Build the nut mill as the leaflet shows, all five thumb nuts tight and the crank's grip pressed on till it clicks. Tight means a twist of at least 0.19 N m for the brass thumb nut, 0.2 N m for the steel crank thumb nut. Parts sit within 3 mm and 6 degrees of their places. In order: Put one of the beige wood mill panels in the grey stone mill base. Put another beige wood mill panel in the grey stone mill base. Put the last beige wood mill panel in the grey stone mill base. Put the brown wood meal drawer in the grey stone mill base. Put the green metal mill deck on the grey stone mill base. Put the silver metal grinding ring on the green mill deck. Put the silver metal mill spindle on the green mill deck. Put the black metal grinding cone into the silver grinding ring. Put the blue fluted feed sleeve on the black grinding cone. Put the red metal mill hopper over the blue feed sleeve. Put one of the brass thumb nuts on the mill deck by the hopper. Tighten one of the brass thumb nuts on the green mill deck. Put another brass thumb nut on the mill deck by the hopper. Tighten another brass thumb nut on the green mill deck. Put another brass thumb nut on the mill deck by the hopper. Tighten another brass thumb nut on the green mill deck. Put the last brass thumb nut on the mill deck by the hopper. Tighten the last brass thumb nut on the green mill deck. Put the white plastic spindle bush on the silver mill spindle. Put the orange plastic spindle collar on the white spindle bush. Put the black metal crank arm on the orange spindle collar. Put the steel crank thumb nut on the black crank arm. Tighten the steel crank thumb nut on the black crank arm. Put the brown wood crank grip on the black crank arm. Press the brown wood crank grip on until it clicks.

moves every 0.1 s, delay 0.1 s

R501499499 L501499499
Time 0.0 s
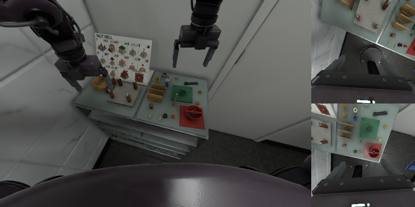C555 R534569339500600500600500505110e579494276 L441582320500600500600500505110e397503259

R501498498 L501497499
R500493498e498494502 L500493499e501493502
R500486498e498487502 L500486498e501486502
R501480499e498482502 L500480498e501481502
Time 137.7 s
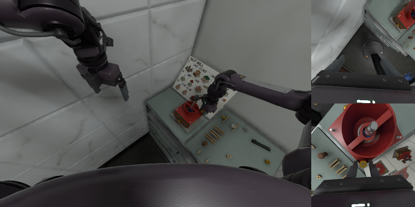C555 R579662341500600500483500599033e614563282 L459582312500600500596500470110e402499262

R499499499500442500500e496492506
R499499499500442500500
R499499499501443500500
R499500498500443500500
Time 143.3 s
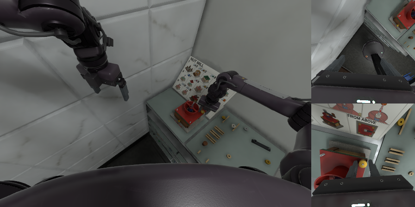C555 R580662341500600500583500444033e614571280 L459582312500600500596500470110e402499262

R499498499500475500500e497495506
R498499499500454500500
R498499499500445500500
R499499499500444500500
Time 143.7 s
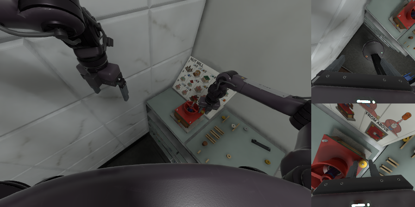C555 R580662341500600500599500487033e614569280 L459582312500600500596500470110e402499263

R500499499500443500500
R500499499501443500500e499492504
R499499498501443500500
R499498499500443500500
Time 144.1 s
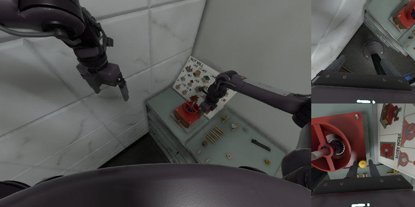C555 R580662341500600500574500567033e614567281 L459582312500600500596500470110e402499262

R499499499500443500500
R499499499500443500500
R500499499500443500500e497493505
R500499499500443500500
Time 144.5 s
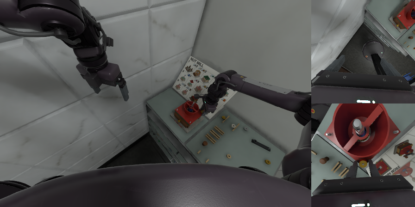C555 R580662341500600499497501600033e614565282 L459582312500600500596500470110e402499262

R499499499501443500500
R499499499501443500500
R500499498500443500500e497492505
R499499499500444500500
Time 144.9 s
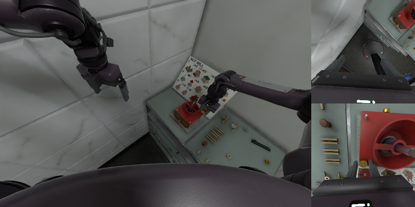C555 R580663341500600500422500562033e614562283 L459582312500600500596500470110e402499263

R499499499500443500500
R499499499500443500500
R499498499500443500500
R499499498500443500500e496491505
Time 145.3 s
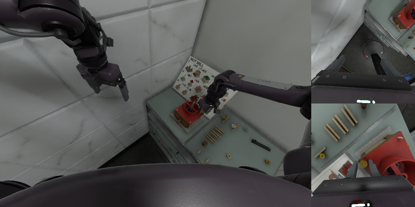C555 R580662341500600499402500481033e613559284 L459582312500600500596500470110e402499262

R499499499501443500500
R499499499500448500467
R499499499500467500500
R500499499
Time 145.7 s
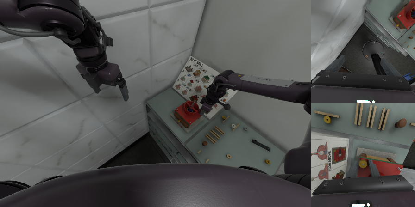C555 R580662341500600500445500417033e612555286 L459582312500600500596500470110e402499262

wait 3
R500499499500500500500
hold
hold
R500499499500523500500
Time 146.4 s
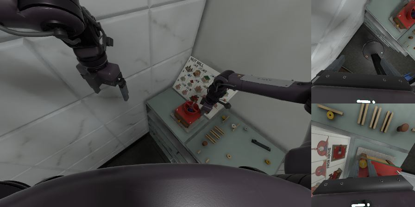C555 R580662341500600500448500414024e612555286 L459582312500600500596500470110e403499262

R500499499500546500500
R500499499500553500500e500506499
R500499499500554500500
R500499499500554500500
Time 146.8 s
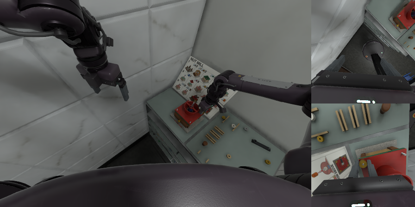C555 R580662341500600500407500462024e613557285 L459582312500600500596500470110e402499262

R500499499500554500500
R500499499500554500500
R500499499500554500500e498504502
R500499499500554500500
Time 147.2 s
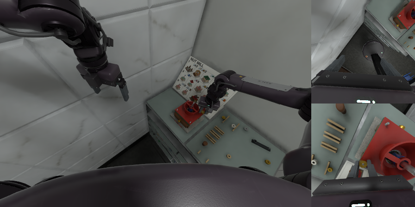C555 R580662341500600500409500542024e614561283 L459582312500600500596500470110e403499262

R500499499500554500500
R500499499500554500500
R500499499500554499500
R500499499500554499500
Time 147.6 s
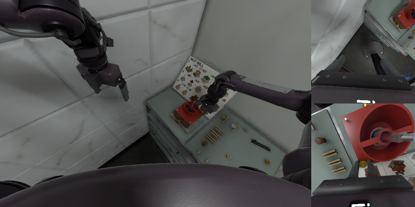C555 R580663341500600500469500595024e614563282 L459582312500600500596500470110e402499263

R500499499500554500500e498504502
R500499499500554500500
R500499499500554500500
R500499499500554500500
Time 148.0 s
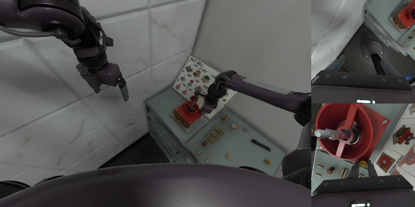C555 R580662341500600500548500588024e614565282 L459582312500600500596500470110e403499262

R499499499500555500500
R499499499500555500500
R499499500500553500500e498504501
R500499500500546500500
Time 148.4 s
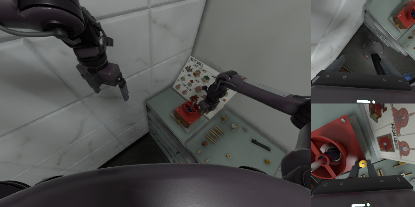C555 R580662341500600500597500525024e614568281 L459582312500600500596500470110e402499263

R500499499500537499500
R500499498500526499500
R500499498500517500500
R500499499500509500500
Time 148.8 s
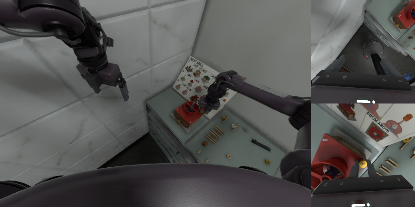C555 R580662341500600500597500476023e614570280 L459582312500600500596500470110e403499262

R500499499
hold
hold
R500499499501501500510
hold
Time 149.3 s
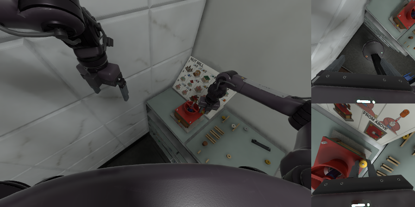C555 R580662341500600499596500472023e614570280 L459582312500600500596500470110e403499262

hold
hold
R499499499500500500500
hold
hold
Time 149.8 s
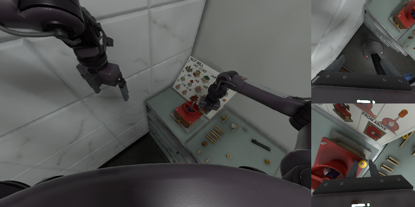C555 R580662341500600500596500471033e614570280 L459582312500600500596500470110e402499262

hold
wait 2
R498499498
hold
hold
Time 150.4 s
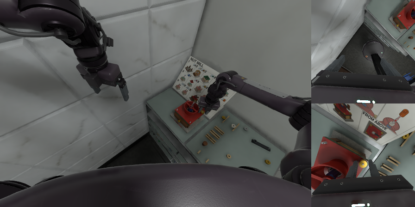C555 R579662341500600500596500471033e614570280 L459582312500600500596500470110e402499262

hold
R499488499
R500474499e502486502
R501462498500499500500e504475502
R503457493500497500500e507469498
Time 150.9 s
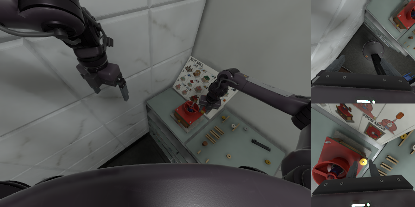C555 R579657341500600500596500471033e615567280 L459582312500600500596500470110e402499262

R511467482500492500500e512473488
R520483471500486500505e517482476
R528501462499481500500e519490467
R533513456499478500500
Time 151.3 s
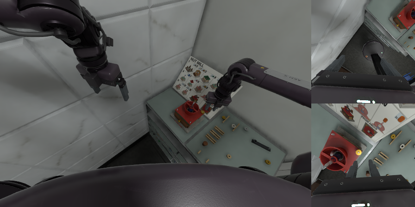C555 R585644334500600500599500483033e622556273 L459582312500600500596500470110e403499262

R534517453500476500500
R534517452500476500500
R534516453500476500500
R533516453500475500500
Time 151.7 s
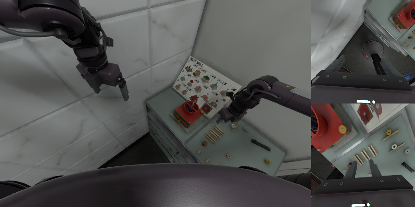C555 R599651314500600500598500518038e629555252 L459582312500600500596500470110e402499263

R533518453500475500500
R533519454500476500500
R533520455500476499500
R533521454500476499500e497494465
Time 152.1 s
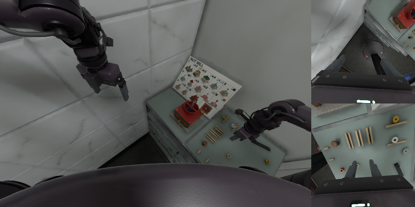C555 R614659295499600500585501553038e631553232 L459582312500600500596500470110e402499263

R533521454500476500500
R533521455501477500500
R533521455500477500500
R531519457500477500500
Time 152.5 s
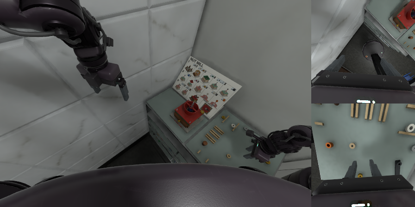C555 R629669275500600500561500579038e629550219 L459582313500600500596500470110e402500263

R526517463500480500500
R521513470501484499500
R515509479501489499500e499501496
R508505486500493500500e500503499
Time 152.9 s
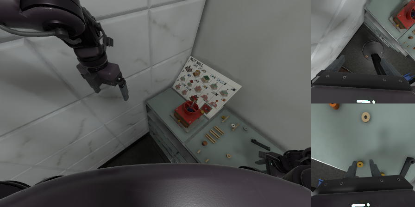C555 R642677259500600500535500594038e628546216 L459582313500600500596500470110e402500263

R503502494
R501500497
hold
hold
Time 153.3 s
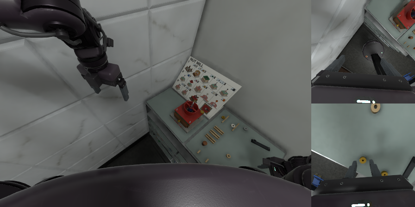C555 R644679256500600500529500596038e628547216 L459582313500600500596500470110e402500264

hold
R500508498
R500517498
R500517499
R500512499
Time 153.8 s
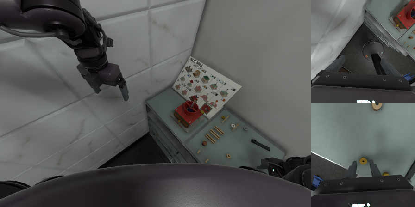C555 R645683255500600500529500596038e629549219 L459582313500600500596500470110e402500264

R499506499
hold
hold
R499499499500500500462
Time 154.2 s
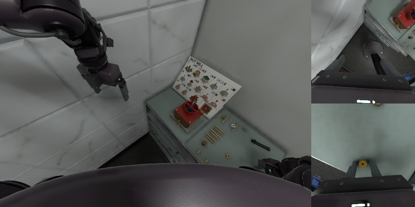C555 R645686255500600500529500596038e630550222 L459582313500600500596500470110e402500263

hold
hold
hold
hold
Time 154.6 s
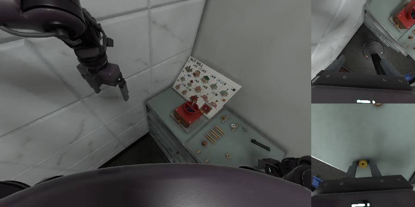C555 R645686255500600500529501596038e630550222 L459582313500600500596500470110e402500264

hold
hold
hold
R497488499501499500500
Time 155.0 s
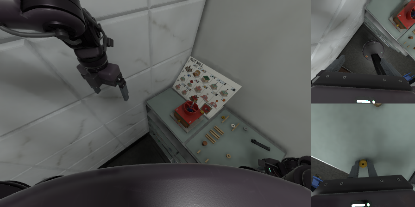C555 R645686255500600500529501596023e630550222 L459582313500600500596500470110e402500264

R493478500501496500500
R479477502500485499500
R462480506500474500500
R450483510500465500500
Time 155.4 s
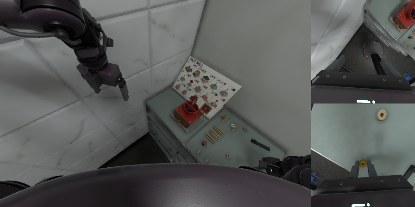C555 R638678257500600500513500599023e628546217 L459582313500600500596500470110e402500264

R445485513500460500500
R442486516500457500500
R443487518500456500500e504504514
R444487520500455500500e505511517
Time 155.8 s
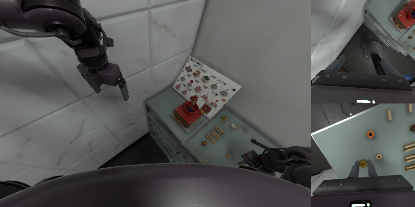C555 R614672263500600500453500588023e628543218 L459582313500600500596500470110e402500264

R445486523500455500500
R446486526500454500500
R448486529499453500500
R450487532499453500500
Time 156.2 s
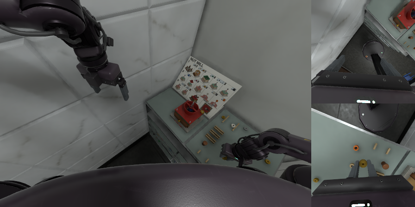C555 R591666274500600500407500537023e631548228 L459582313500600500596500470110e402499264

R452487535500453500500
R454487538500453501500
R456488540500453500500e484522562
R458488542500453500500e478515562
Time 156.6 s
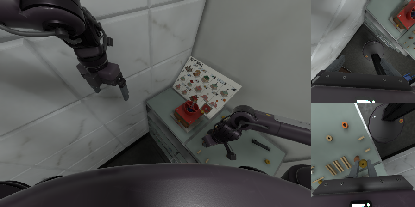C555 R570660290500600500406500465023e629560252 L459582312500600500596500470110e402499263

R461488544500453500500e472509559
R463489547500454500500e469502555
R465490549501454500500e466487553
R469490550501455500500e464483547
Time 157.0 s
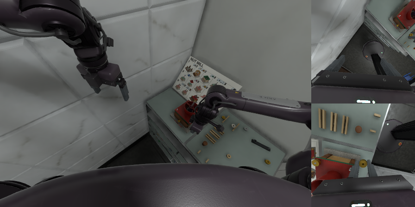C555 R554656310500600499452500412023e618565277 L459582312500600500596500470110e403499263

R472490552501456500500e464487539
R474494552500457500500
R478497551500459500500
R482500543501465501500
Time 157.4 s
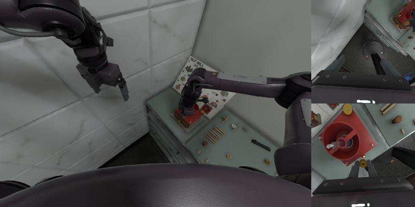C555 R542653333501600500516499401023e602558295 L459582312500600500596500470110e403499262

R486503533501473501500e471494517
R493507519501484500500e478496513
R498509507501494500500e488497506
R501507499
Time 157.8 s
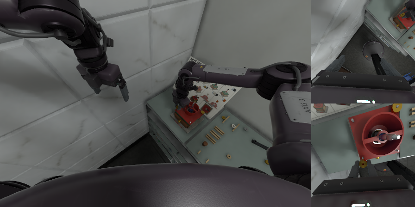C555 R537655346500600500548500413023e590556302 L459582312500600500596500470110e403499262

R501502499
hold
hold
hold
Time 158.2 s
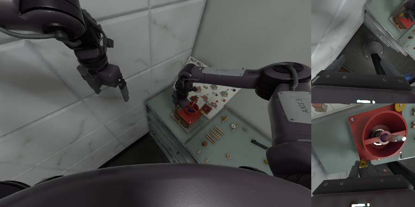C555 R537658346500600500549500413023e589557303 L459583312500600500596500470110e402500263

hold
hold
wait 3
R501500498
hold
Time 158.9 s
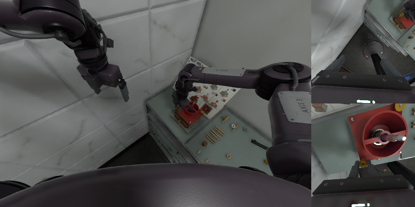C555 R537658346500600500548500413023e589557303 L459583312500600500596500470110e402500263

hold
hold
R501502499
R501505500
R501506499
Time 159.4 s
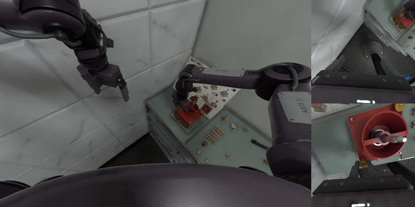C555 R538659346500600500548500413023e589557303 L459583312500600500596500470110e403500263

R500504499
R500502499
hold
hold
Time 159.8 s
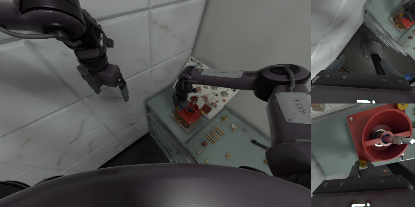C555 R538661346500600500548500413023e589558303 L459583312500600500596500470110e402500263

hold
R500504499
R500508499500504500500
R500506499500523500500
R500501499500544500500
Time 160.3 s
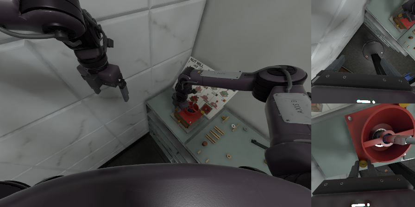C555 R538663346500600500542500409023e588559303 L459583312500600500596500470110e402500263

R500501499500555500500
R500501499500557500500
R500501499500556500500
R500501499500556500500
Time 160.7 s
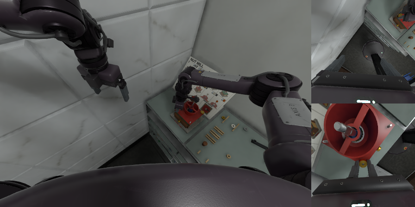C555 R538663346500600500464500407023e589564302 L459583312500600500596500470110e403500263

R501501499500557500500
R501501499500557500500
R501501499500557500500e499506500
R501501499500557500500e499500501
